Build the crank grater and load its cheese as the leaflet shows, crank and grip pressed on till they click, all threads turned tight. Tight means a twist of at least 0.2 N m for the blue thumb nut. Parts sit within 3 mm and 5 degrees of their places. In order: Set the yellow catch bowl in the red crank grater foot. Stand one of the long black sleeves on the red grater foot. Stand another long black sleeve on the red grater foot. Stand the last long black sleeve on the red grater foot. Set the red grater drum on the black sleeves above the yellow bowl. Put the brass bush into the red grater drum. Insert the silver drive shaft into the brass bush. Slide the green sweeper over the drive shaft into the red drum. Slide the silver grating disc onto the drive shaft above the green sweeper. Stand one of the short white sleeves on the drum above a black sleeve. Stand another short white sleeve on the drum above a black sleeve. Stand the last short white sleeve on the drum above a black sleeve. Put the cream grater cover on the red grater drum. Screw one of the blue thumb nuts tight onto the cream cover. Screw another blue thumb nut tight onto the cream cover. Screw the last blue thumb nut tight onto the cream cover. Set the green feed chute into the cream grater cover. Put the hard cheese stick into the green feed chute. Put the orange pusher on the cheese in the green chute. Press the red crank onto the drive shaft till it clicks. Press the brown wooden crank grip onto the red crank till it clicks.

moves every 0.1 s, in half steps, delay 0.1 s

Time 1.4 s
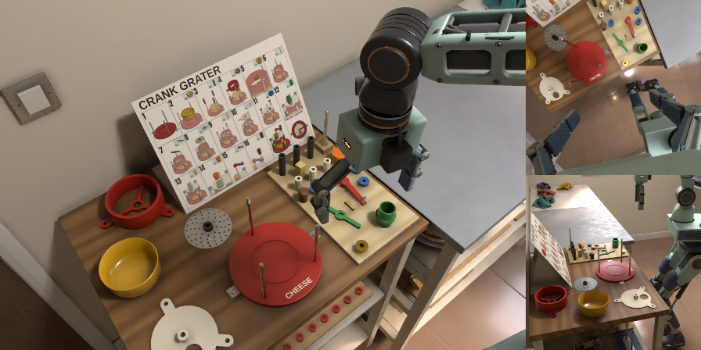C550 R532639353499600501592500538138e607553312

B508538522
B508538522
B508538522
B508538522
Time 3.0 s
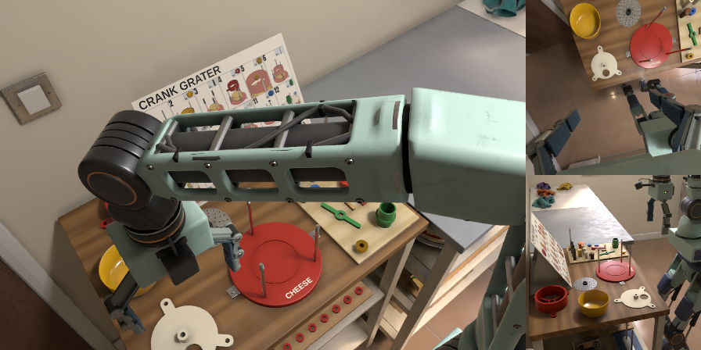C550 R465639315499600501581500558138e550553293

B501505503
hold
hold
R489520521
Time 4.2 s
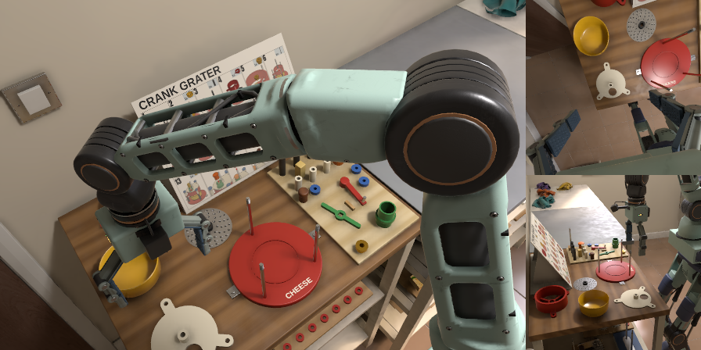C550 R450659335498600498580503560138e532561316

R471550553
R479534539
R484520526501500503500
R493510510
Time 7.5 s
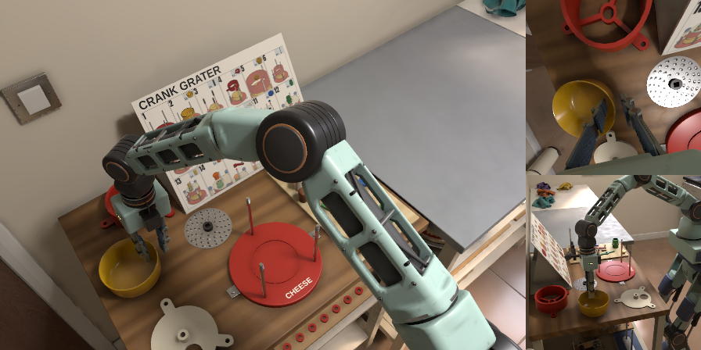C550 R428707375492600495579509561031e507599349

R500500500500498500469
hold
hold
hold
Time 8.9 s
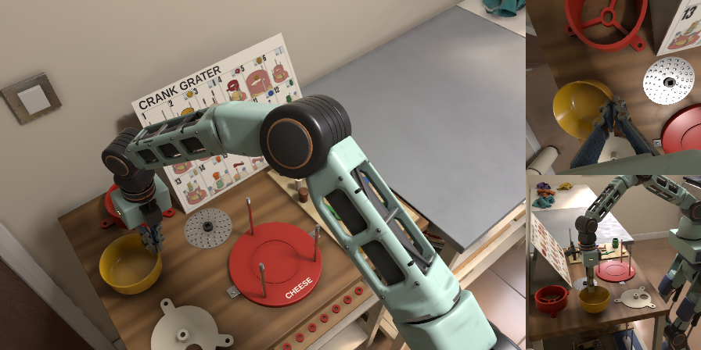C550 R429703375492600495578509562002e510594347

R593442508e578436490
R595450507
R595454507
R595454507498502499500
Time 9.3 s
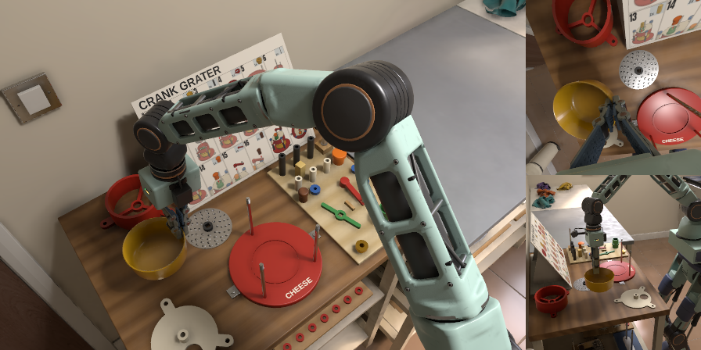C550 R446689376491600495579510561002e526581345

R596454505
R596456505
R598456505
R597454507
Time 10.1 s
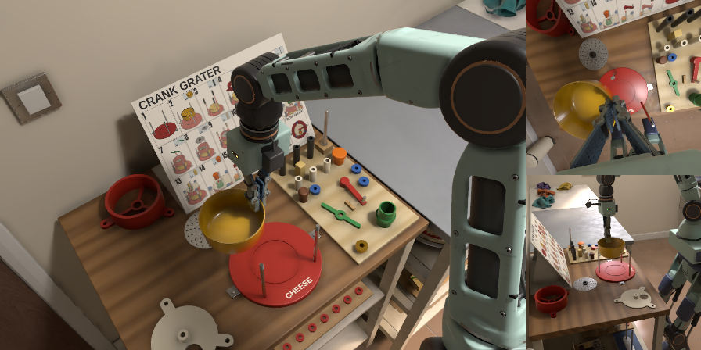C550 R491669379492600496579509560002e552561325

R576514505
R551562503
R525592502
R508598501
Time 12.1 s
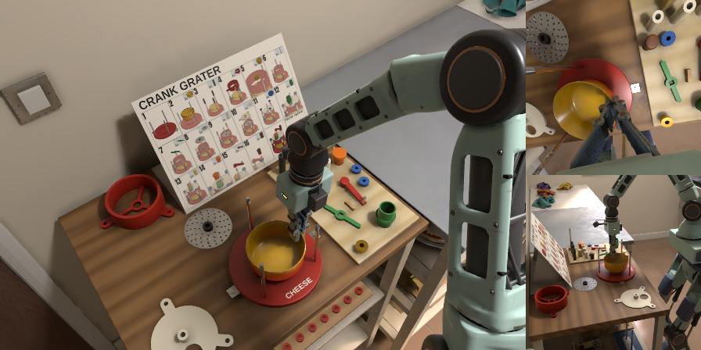C550 R508701380492600495580509559002e556569339

R497514501498500504500
R500512500
R500508500
R500504500
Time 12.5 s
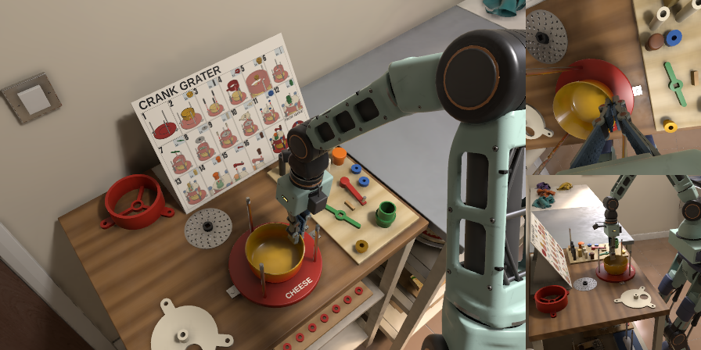C550 R507704381490599494579511560002e556570341

hold
hold
R500500500500500500516
hold
hold
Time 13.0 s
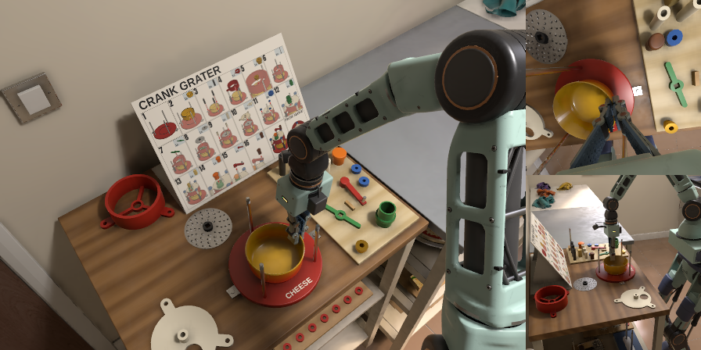C550 R507705381490599494579511560006e556571342

hold
hold
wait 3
R500466500
R500432504500500500507
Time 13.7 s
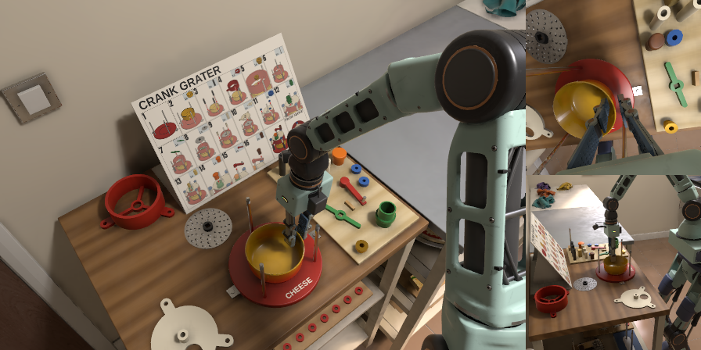C550 R507705381490599494579511560022e556571342

R498420525501500498500e513480471
R494432550
R491462577502500496500
R490490594502500494500
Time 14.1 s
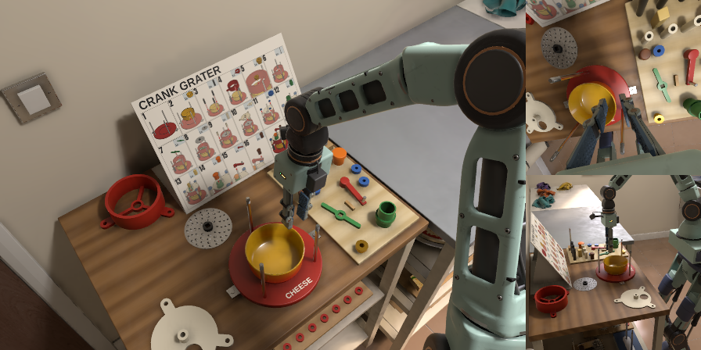C550 R507689386491599495580510560029e558567336

R488506604502500494500
R488510604504500495500
R488508602504500495500
R489508600504500495500
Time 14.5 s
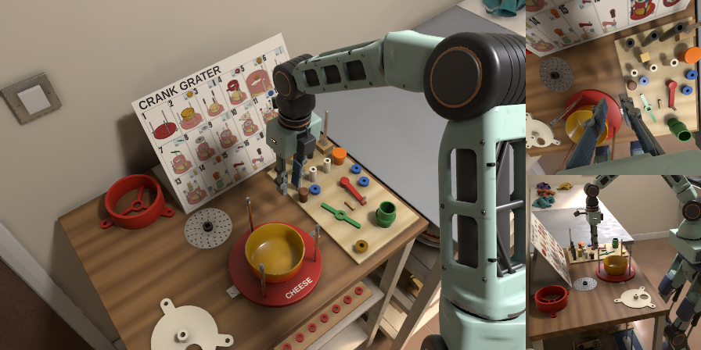C550 R505689405494600496580507560029e554576348

R489510600506500496500
R490508589506500496500
R491504566504500495500
R495504541503500497500
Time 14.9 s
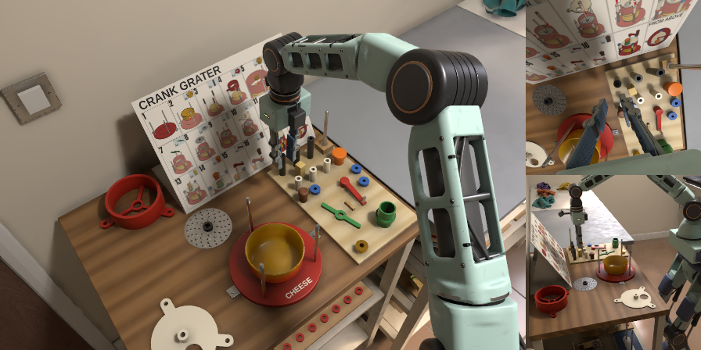C550 R502690428498600499580502560029e548590360

R498502525
R500500515
R499500508
hold
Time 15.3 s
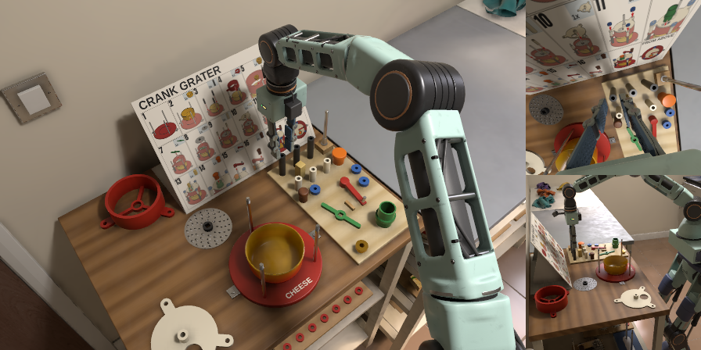C550 R502691435499600500580501560029e545595363

hold
hold
R498520499
R499540497
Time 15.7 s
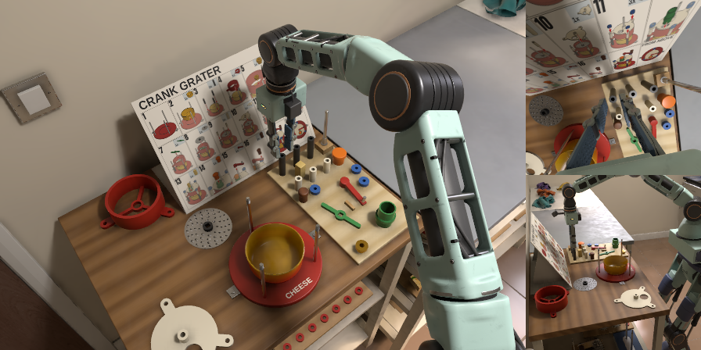C550 R501691435499600500580500560029e545595363

R499540497e505514509
R500526500
R500516500
R500512500
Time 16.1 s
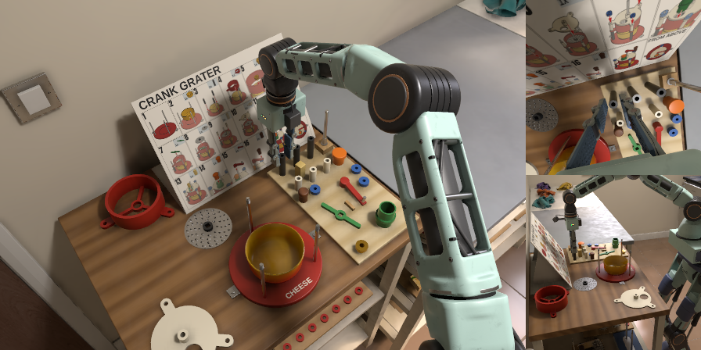C550 R501699435499600500580500560029e545598365

hold
hold
R500500500501500498483
hold
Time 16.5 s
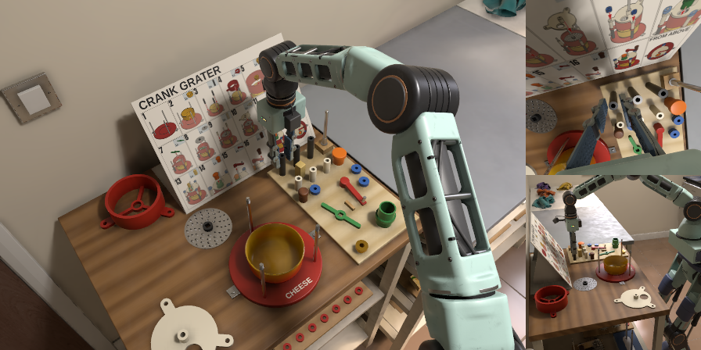C550 R501700435499600500580500560029e545598365

hold
hold
hold
R500498500500500500494
hold
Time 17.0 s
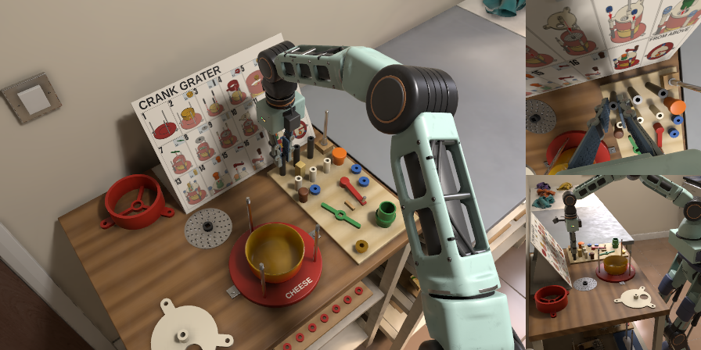C550 R501700435500600500580500560017e545598365

R500500500
hold
R500494500
R500464500
R499432497
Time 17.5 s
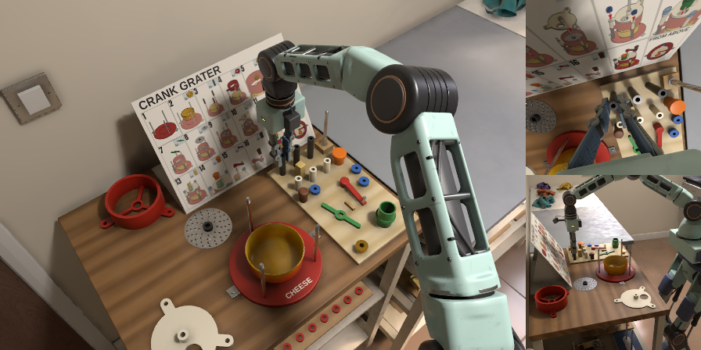C550 R501699435500600500580500560017e545598365

R493412482
R484410462
R476422439
R468440423
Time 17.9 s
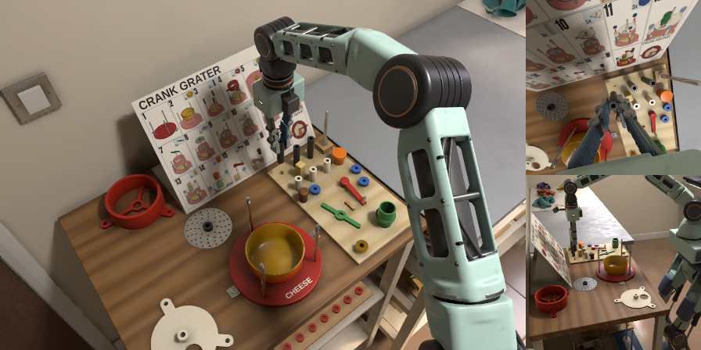C550 R500683431500600501580499560017e545589359

R465452415e504446450
R464456412
R466456413
R462454412
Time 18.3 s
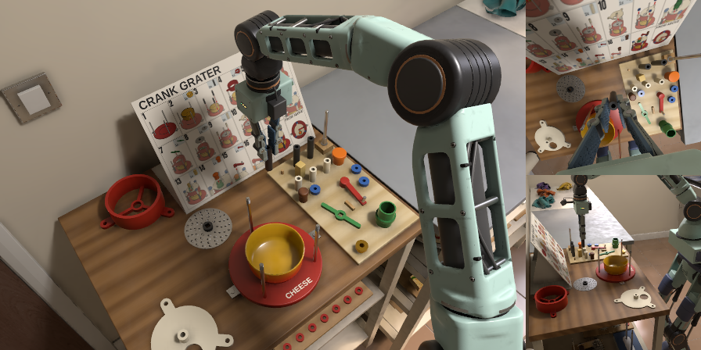C550 R493671413500600501580499560017e546576347

R465458415
R467462420
R476474439
R484486461
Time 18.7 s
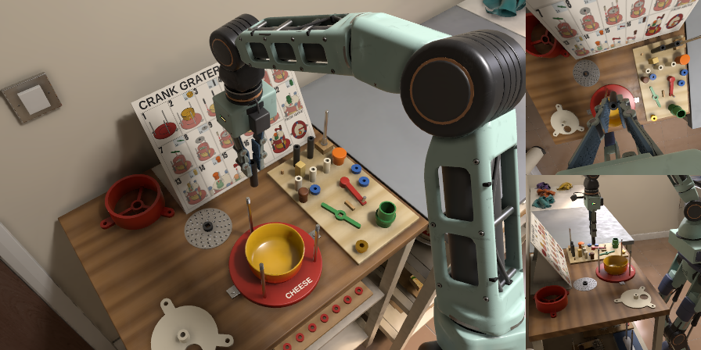C550 R485662395500600501580499560017e545567335

R492498479
R495502491
R497504497
hold
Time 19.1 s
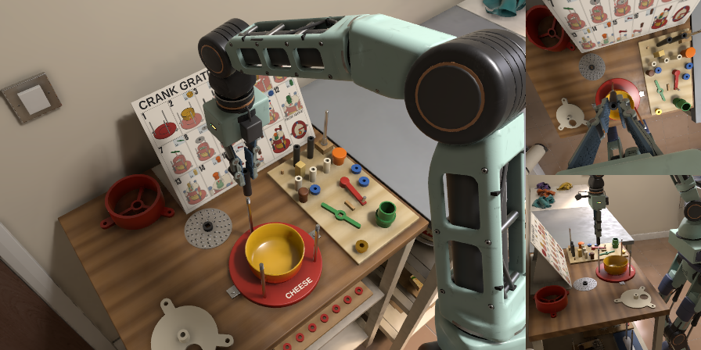C550 R482660389500600501580500560017e544565331

hold
hold
R500510500
R503520499499500502500
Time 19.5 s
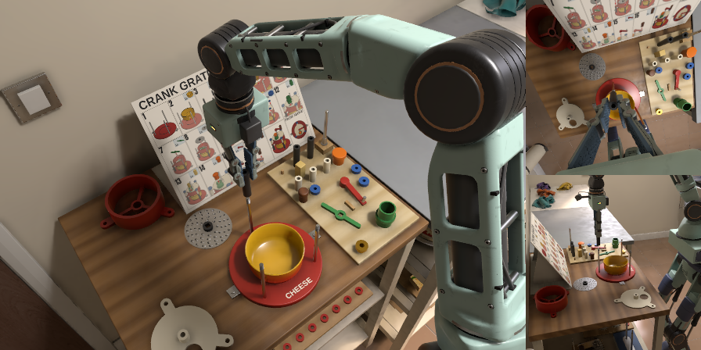C550 R482661388500600500580500560017e544565331

R502518501
R502510501
R500508500
R500508500
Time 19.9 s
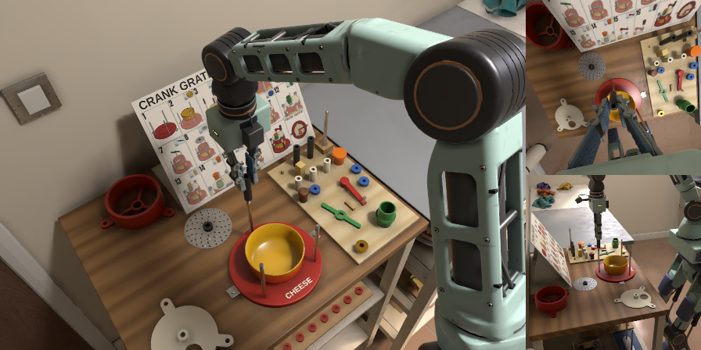C550 R483664388499600500580501560017e545565332

hold
hold
R499504502
hold
hold
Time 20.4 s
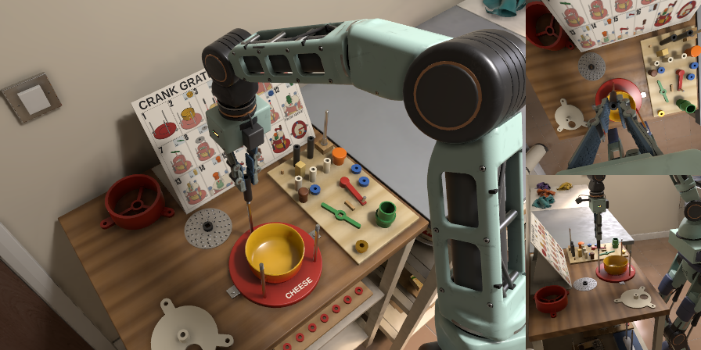C550 R483664388499600500580501560017e544566332

R497504501
hold
R498504499
hold
R501498498
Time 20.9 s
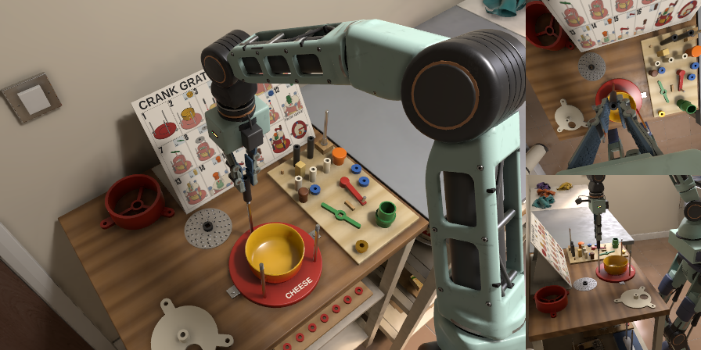C550 R482665388499600500580501560017e544566333

hold
R503500499
hold
hold
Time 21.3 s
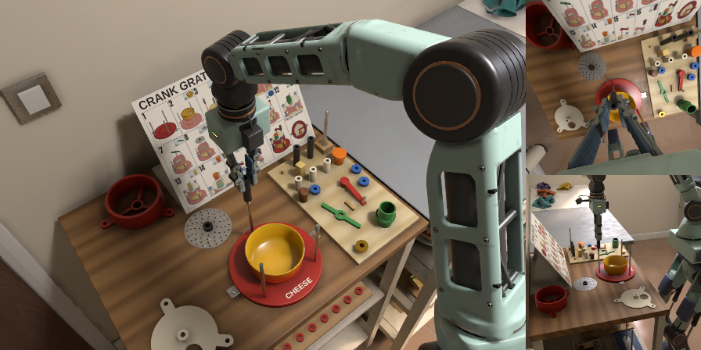C550 R482665388499600500580500560017e544565332

R502500501
hold
hold
R501500503
hold
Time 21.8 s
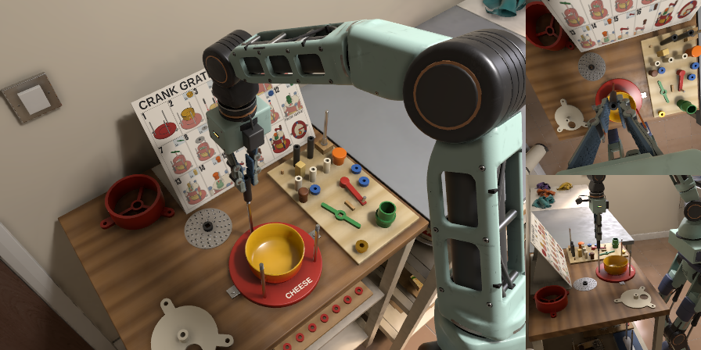C550 R483665388499600500580501560017e545566332

R499500502
R500500500
hold
R501502498
hold
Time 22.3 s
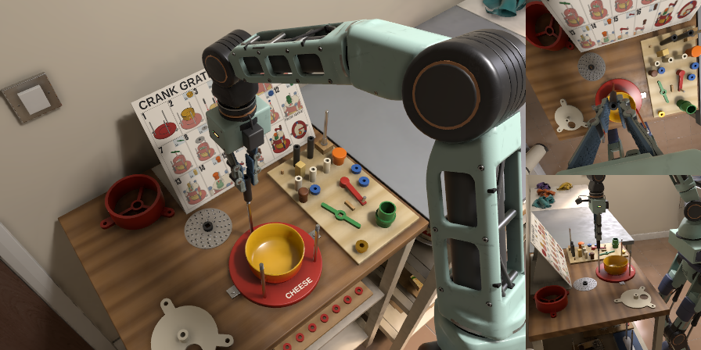C550 R483665389499600500580501560017e544566333

R500500500
hold
R500504500
R500526500
R500552500
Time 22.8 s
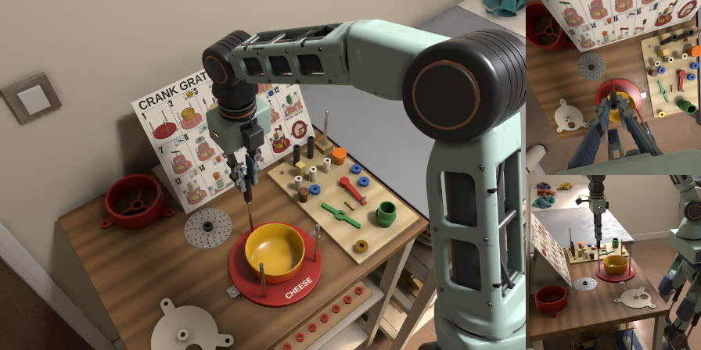C550 R483665389499600500580501560017e544566333

R500568500
R500570500e494520528
R500568500e494520528
R500572500e490522528
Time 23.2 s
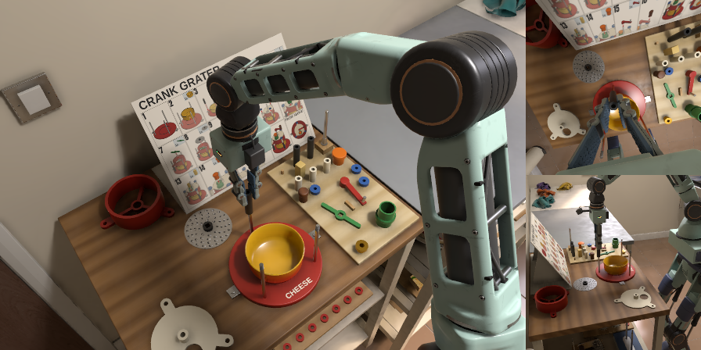C550 R482677389499600500580501560017e543569337

R501570498e486524527
R501568498e486524527
R500552500e489520521
R500538500e491516516
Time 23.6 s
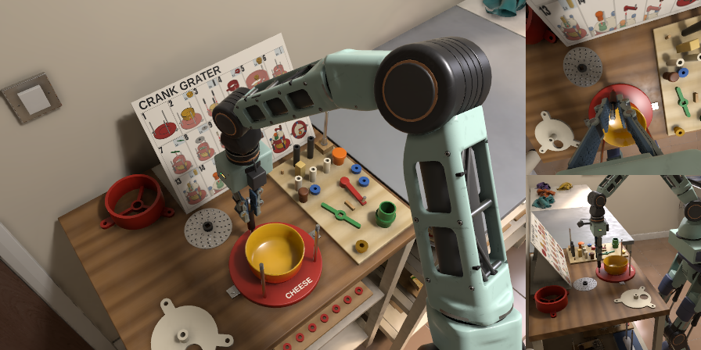C550 R482694389499600500580501560017e540574344

R500524500e494510508
R500512500e498504504
Re499502502
hold
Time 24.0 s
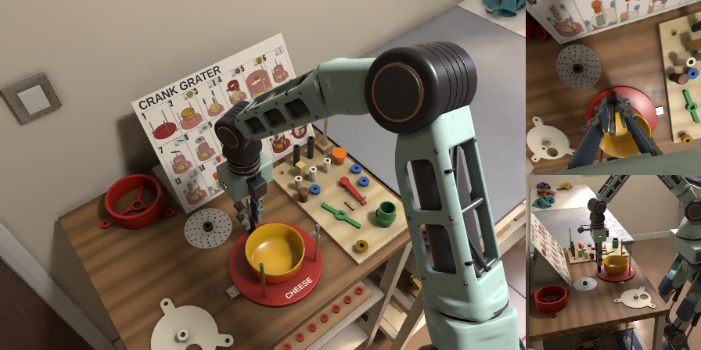C550 R482699389499600500580501560017e539577346

R500500500
hold
R500500500500500500510
hold
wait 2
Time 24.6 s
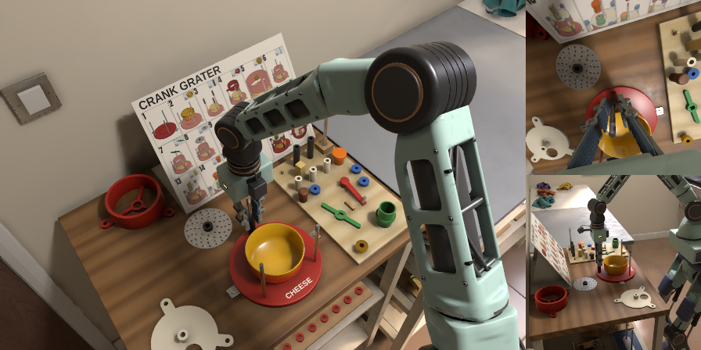C550 R482700389499600500580501560021e539577346

hold
hold
R500466500
R500428500
R500404500
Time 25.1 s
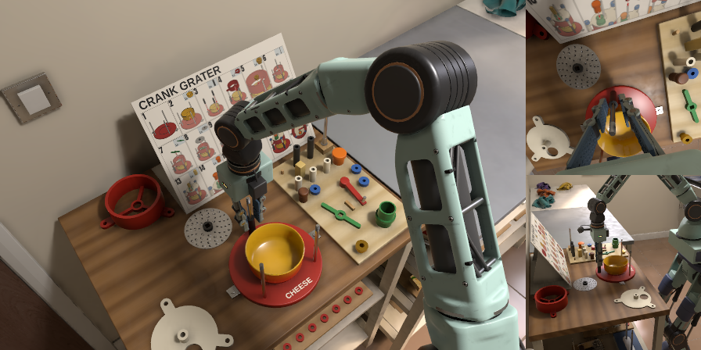C550 R482697389499600500580501560027e539576345

R501400503
R505400513
R515416526500498500500
R529458554500494500500e520506515
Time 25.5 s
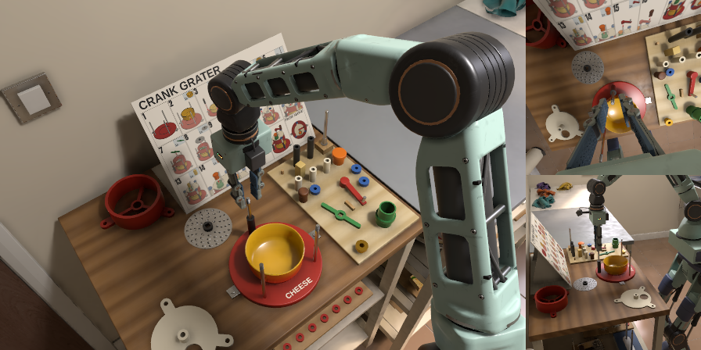C550 R482678389499600500580501560027e543569337

R541502577498492499500
R547534588498492499500
R547542588500492500500
R546540585503492499500
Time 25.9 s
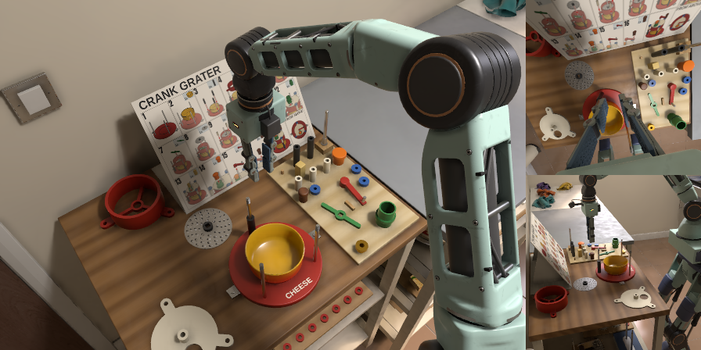C550 R491673404499600500577501564027e547573343

R548540586503492499500
R544542585502492501500
R546542585502492501500
R543540582502494501500
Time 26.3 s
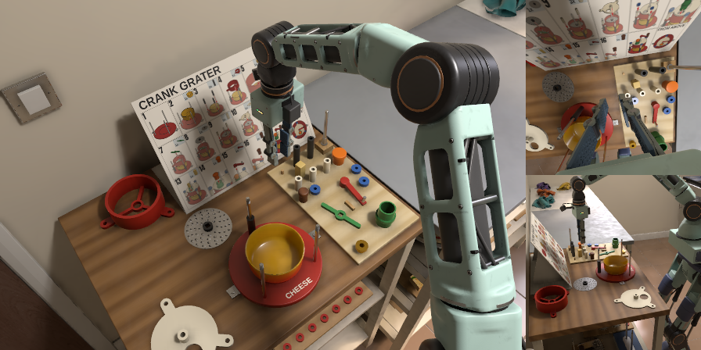C550 R499681420500600500573500568027e549583355

R540536574503494499500
R532528557503494499500
R521518537
R510510522502498501500
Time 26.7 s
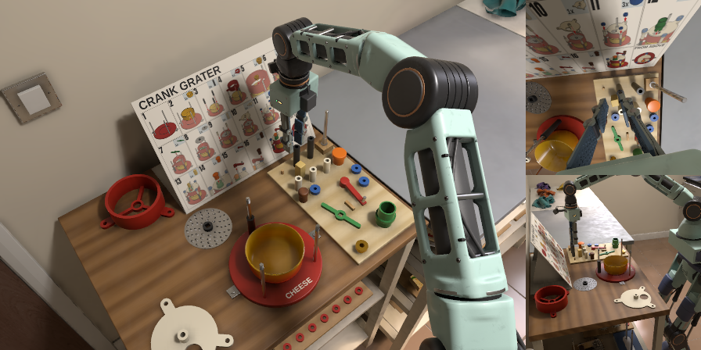C550 R509690438500600500570500572027e550595364

R503506512
R502502505
hold
R500498500
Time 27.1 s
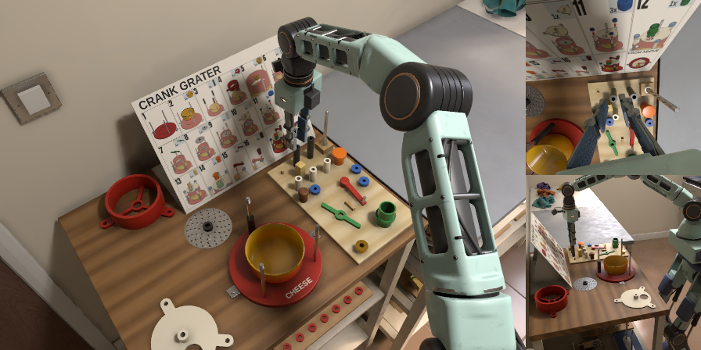C550 R511691442499600500569500572027e550598365

hold
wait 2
R498500499
hold
hold
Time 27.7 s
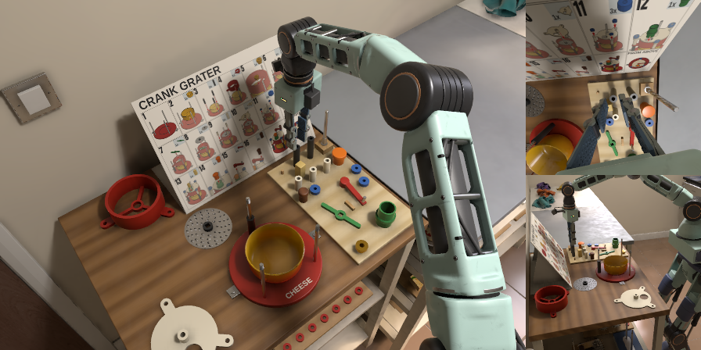C550 R511691442499600501569500572027e550598365

hold
R500520500e503512508
R500538500e503520512
R500540500e500516511
R500528500e501510507
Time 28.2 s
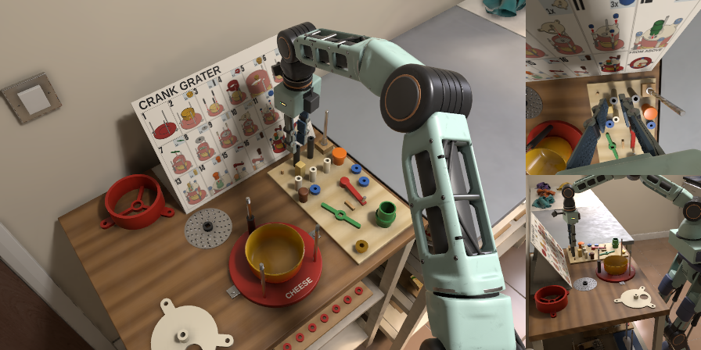C550 R511694441499600501569500573027e550600366

R500518500
R500512500
hold
hold
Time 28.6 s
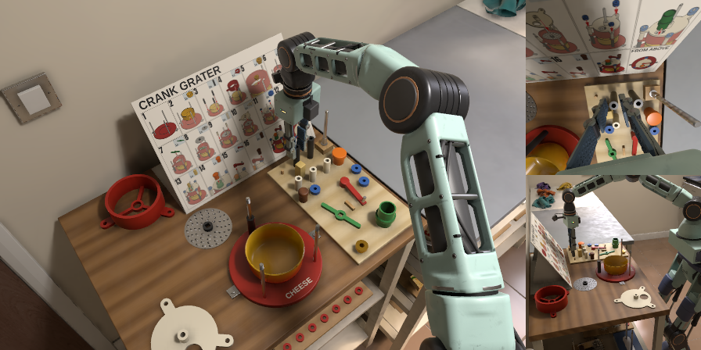C550 R511700442499600501569500572027e550602367

R502500501500500500485
hold
R500500500
hold
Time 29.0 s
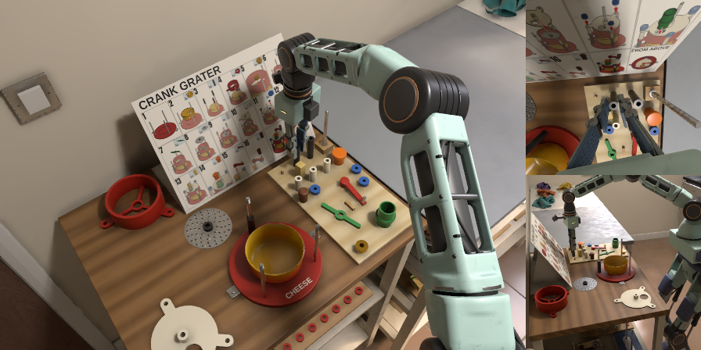C550 R511700442499600501569500572017e550602367

hold
hold
R500500500500500500495
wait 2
R500466500
R502430496
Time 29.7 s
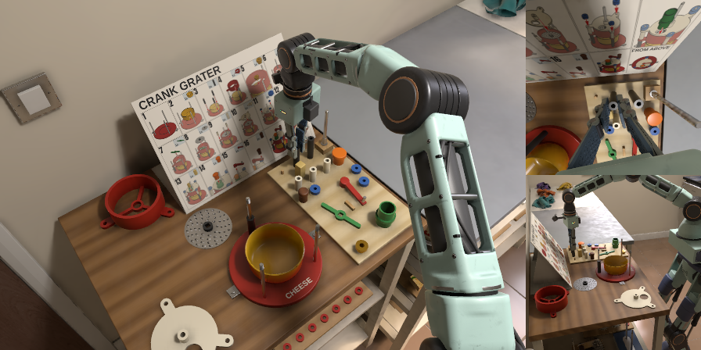C550 R511700442499600501569500572017e550602367

R502410479501496498500
R503414458498492499500
R506430435498486499500
R510452417498482499500
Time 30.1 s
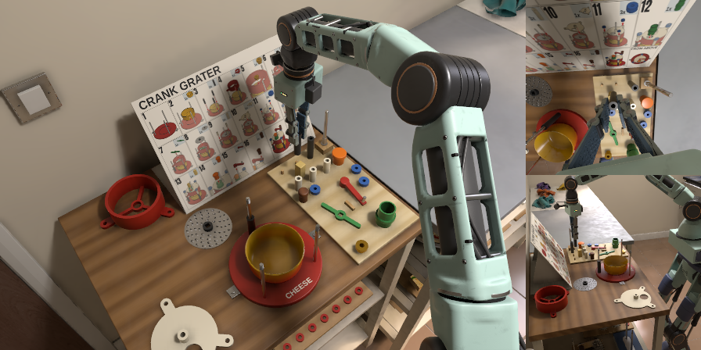C550 R511681435500600501566499575017e552591361

R510464406498480499500
R508466401497478501500e531434433
R509468404497480501500e528440431
R511470404498480499500e518446427
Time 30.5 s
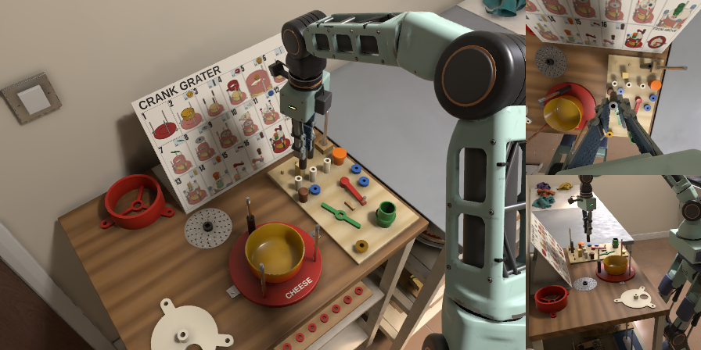C550 R513673415499600502553499585017e558575347

R507468403498480499500
R508468401497478501500
R508468405497480501500
R509468404498480499500
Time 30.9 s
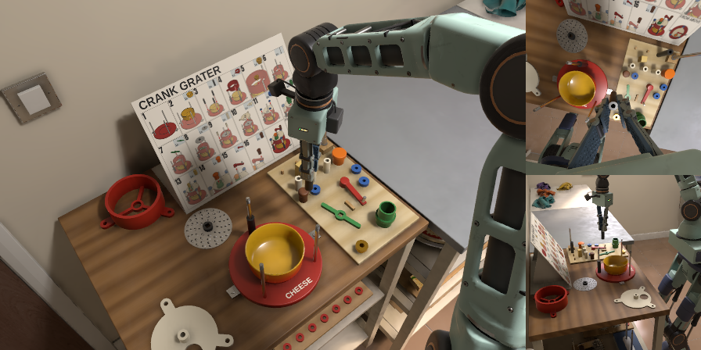C550 R515666394499600502539499592017e561563329

R508468405498478499500
R508474416497480501500
R506484437497486501500
R502492460498492499500
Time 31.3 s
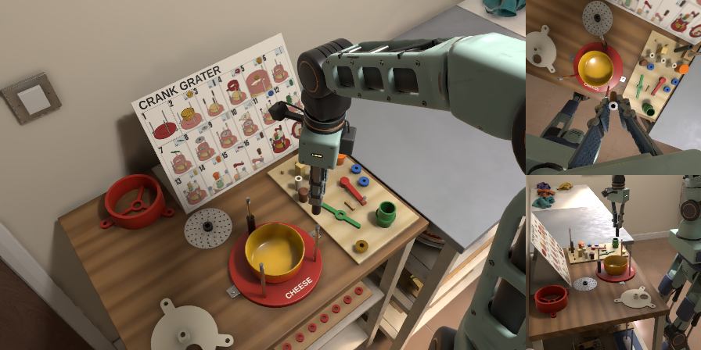C550 R517661375499600502526499597017e558555306

R500500480
R500504491497498501500
hold
hold
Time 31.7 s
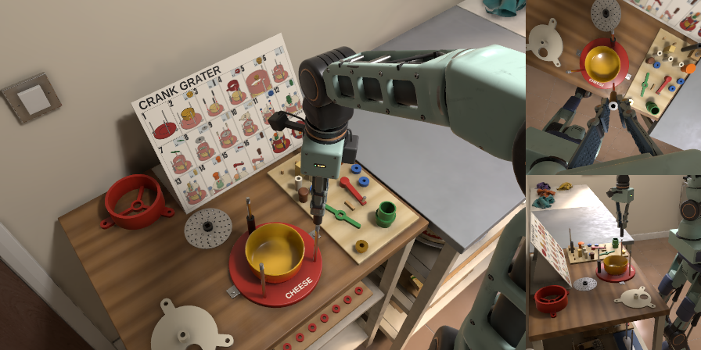C550 R517661370499600501523500597017e555553299

R500500500
hold
R500502500
R502510501
R502518501501500498500
R500518500
